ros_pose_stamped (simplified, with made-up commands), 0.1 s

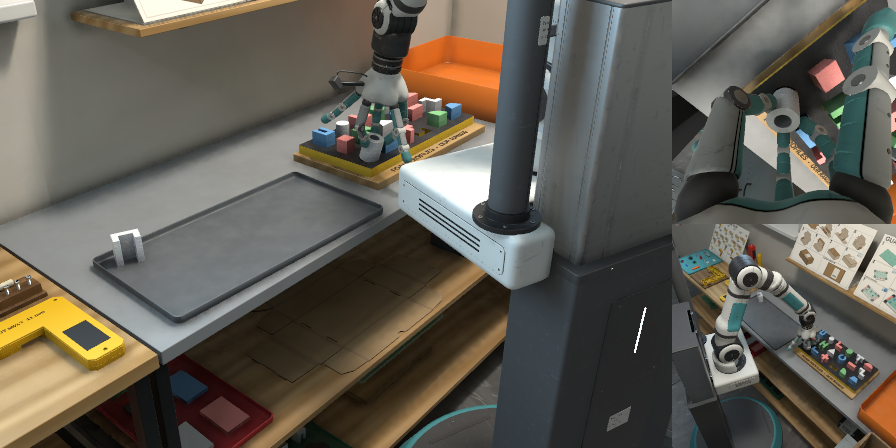R 489 63 866, 13 9 -99, 36 -93 -4, 39, tips 0 -28 146, 107 -35 134, 16 21 146, -17 22 147, -109 -36 133. Base. Camera -677 764 1410, 78 -41 -48, -47 -88 -2
pose: {position: {x: 0.4888, y: 0.0625, z: 0.8661}, orientation: {x: -0.980, y: -0.184, z: -0.071, w: 0.034}}
gripper: {position: 0.0389}
thumb: {thumb_x: 0.0000, thumb_y: -0.0279, thumb_z: 0.1464}
index: {index_x: 0.1069, index_y: -0.0347, index_z: 0.1345}
middle: {middle_x: 0.0159, middle_y: 0.0214, middle_z: 0.1465}
ring: {ring_x: -0.0169, ring_y: 0.0221, ring_z: 0.1470}
little: {little_x: -0.1088, little_y: -0.0357, little_z: 0.1328}
base: {forward: 0.0000, left: 0.0000, turn_left: 0.000}

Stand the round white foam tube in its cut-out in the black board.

pose: {position: {x: 0.4910, y: 0.0641, z: 0.8623}, orientation: {x: -0.981, y: -0.184, z: -0.052, w: 0.028}}
gripper: {position: 0.0365}
thumb: {thumb_x: 0.0000, thumb_y: -0.0267, thumb_z: 0.1460}
index: {index_x: 0.1109, index_y: -0.0360, index_z: 0.1307}
middle: {middle_x: 0.0159, middle_y: 0.0200, middle_z: 0.1461}
ring: {ring_x: -0.0158, ring_y: 0.0218, ring_z: 0.1460}
little: {little_x: -0.1116, little_y: -0.0365, little_z: 0.1301}
base: {forward: 0.0001, left: -0.0001, turn_left: 0.000}
